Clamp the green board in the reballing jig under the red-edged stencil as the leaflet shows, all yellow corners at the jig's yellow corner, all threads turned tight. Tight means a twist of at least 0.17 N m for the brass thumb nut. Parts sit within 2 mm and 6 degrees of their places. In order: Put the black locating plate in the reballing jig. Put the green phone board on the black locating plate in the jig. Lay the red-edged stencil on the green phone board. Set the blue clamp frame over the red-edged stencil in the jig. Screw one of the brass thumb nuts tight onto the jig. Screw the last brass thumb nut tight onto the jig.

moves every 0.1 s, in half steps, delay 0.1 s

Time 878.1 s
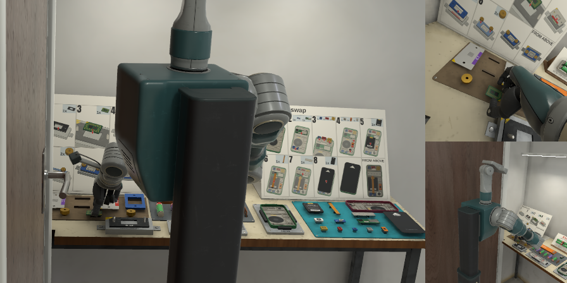C517 R434689680479598498490500599023t517520606i517574608m506543574r490540566l479539560e529631641

R498506498
R498502498
hold
hold
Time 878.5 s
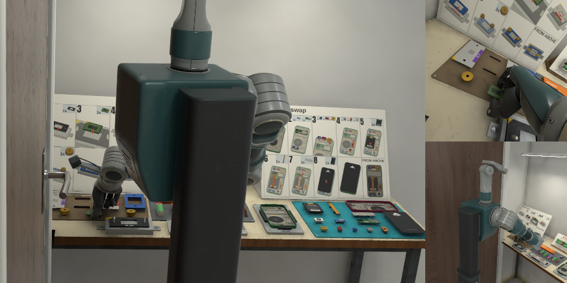C517 R434690680479598498490500599023t517520606i517574608m506543574r490540566l479539560e529632641

Rt500503500i500497500
Rt500505500i500495500
Ri500495500
Rt500503500i501495500
Rt500502500i501495500
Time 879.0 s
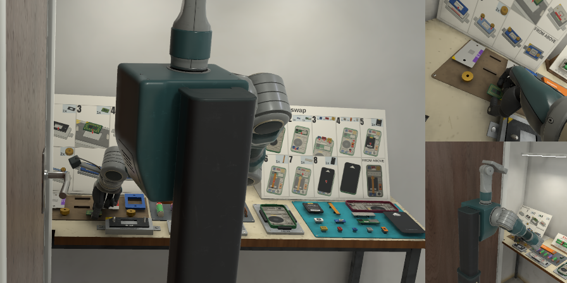C517 R434690680479598498490500599017t517525606i517569608m506543574r490540566l479539560e529632641

Ri501495500
Rt500502500i500495500
Rt500500499i500499499l500500499
Rt500502499i500497498m500500498r500500498l500500498
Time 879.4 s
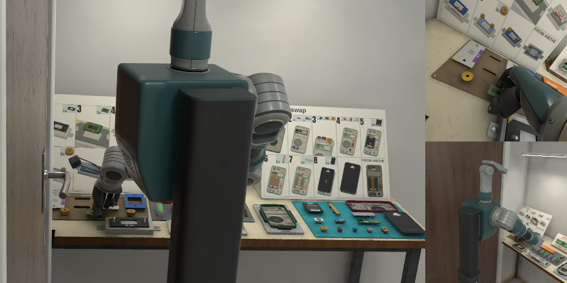C517 R434690680479598498490500599013t517526607i518565608m506543574r490540566l479539560e529632641

Rt500504498i501496497m500500497r500500497l501500497
Rt500502499i500497499m500500497r500500497
R500500498t500502499m500500497r500500497l501500497
Rt500502499i501496499m500500497r500500497
